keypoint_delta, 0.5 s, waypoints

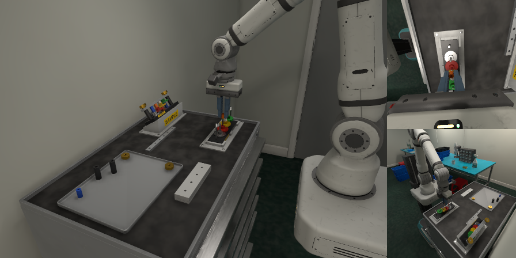R 95 370 833, 0 100 0, -91 0 41, 11. Base. Camera 457, -1 46 89, 100 2 0

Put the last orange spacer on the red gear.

R500505498489499505509499496 B500500500
